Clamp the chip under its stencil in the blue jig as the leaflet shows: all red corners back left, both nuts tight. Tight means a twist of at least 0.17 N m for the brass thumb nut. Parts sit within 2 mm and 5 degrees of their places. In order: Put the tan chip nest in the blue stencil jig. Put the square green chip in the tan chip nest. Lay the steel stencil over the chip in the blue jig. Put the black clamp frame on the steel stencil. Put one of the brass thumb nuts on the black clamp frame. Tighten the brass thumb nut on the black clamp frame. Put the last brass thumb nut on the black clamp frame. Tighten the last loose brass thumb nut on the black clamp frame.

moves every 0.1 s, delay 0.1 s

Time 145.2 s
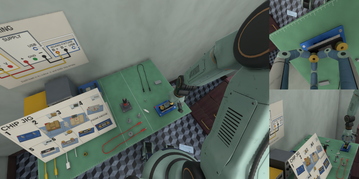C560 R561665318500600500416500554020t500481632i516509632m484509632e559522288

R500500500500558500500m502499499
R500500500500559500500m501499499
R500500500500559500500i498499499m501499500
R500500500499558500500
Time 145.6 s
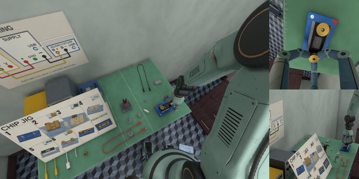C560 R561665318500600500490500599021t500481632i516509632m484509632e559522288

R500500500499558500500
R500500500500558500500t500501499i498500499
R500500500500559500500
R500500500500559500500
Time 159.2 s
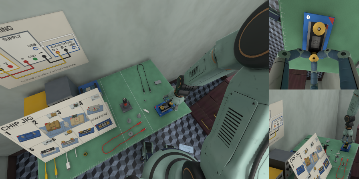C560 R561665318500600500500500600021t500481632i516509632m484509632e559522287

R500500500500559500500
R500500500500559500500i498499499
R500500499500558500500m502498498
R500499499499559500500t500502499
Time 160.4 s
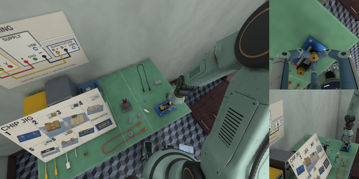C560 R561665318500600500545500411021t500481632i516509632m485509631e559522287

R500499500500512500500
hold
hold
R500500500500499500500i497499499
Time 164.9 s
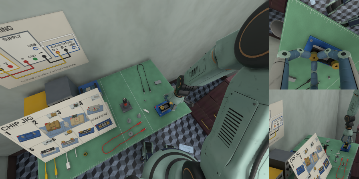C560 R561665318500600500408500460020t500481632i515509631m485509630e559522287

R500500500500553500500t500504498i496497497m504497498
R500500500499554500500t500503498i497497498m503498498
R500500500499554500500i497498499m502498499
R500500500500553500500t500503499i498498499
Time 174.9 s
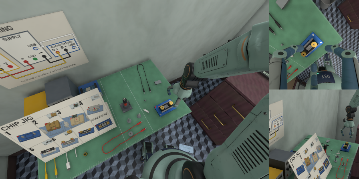C560 R561641317500600501568500427068t500459646i536521645m463521645e557510269

R500476500
R500485501
R500493501
hold
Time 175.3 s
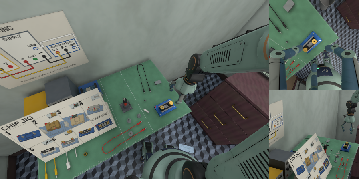C560 R561632318500600500568500426070t500457645i537522646m463521645e556506260

R500500500
hold
hold
hold
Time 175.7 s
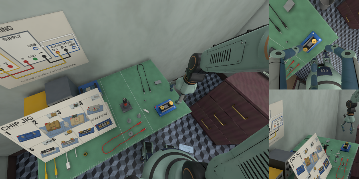C560 R561632317500600500568500426070t500457645i537522646m463521645e556506259

hold
hold
hold
hold
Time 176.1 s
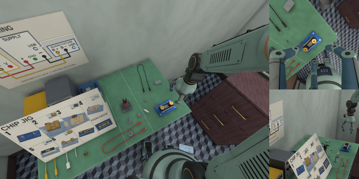C560 R561632317500600500568500426070t500457645i537522646m463521645e556506259

done
